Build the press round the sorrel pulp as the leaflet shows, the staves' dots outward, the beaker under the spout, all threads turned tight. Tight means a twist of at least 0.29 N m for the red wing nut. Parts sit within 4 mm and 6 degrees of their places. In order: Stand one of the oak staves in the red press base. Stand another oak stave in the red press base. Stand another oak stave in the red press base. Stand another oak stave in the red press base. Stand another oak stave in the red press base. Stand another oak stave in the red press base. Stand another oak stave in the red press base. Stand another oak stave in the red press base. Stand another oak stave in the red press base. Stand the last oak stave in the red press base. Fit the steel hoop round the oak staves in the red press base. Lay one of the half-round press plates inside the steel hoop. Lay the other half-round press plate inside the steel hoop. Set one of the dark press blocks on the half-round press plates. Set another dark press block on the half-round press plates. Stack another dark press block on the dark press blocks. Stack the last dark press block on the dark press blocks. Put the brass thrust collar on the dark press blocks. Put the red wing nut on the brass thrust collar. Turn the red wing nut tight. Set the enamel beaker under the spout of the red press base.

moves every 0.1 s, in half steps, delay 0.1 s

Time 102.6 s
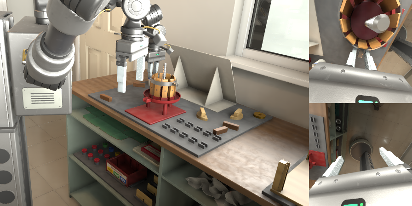C522 R486573453500600500464500407110e467506392 L503611601500600500428500430024e457520636

L498426501501452498500
L499420502500434500540
L500420500499426502540e477454479
L500426500499426502540e475448472
L500428500499428502540e474446467
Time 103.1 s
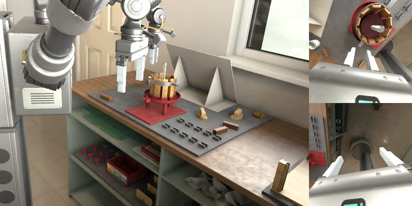C522 R486573453500600500464500407110e467506392 L503590601501600499473500404046e449507633

L498436499499436502533e476454470
L498448499500448500500
L500468500500466500500
hold
L502498501
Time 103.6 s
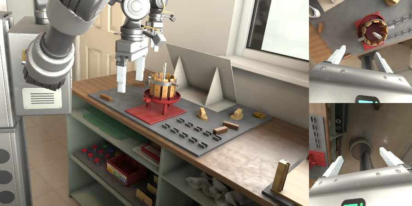C522 R486573453500600500464500407110e467506392 L503576601501600499520499402086e445501628

hold
hold
B500500497
B502500490
B504500478
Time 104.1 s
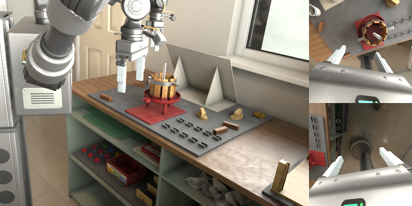C522 R486573453500600500464500407110e467506392 L503576600501600499519499402086e446500628

B506500466
R501502496 L503500497 B508500455
B510500445
R499500498 L501500496 B511499437
B512499430
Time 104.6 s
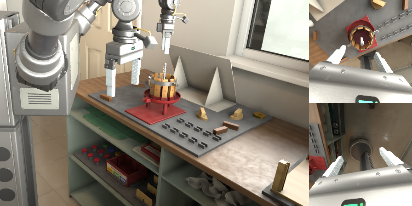C522 R479573440500600500450500413110e448506381 L520576583500600499504499400086e470500617

B513499425
B514499422
B515499419
B515499419
B514499421
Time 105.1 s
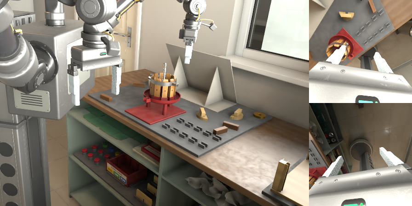C522 R465573422500600500430500429110e423506373 L540576550500600499479499402086e498500598

R498500499 B513499425
B513499431
B512499437
B510499445
B508499455
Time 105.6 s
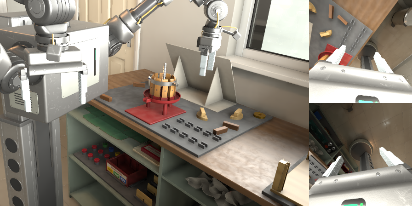C522 R443573406500600500413500451110e387506371 L552576508500600499452499412086e527500563

R499498502 B506500467
R501498502 L499498504 B504500479
B502500490
L500500506
R501500502
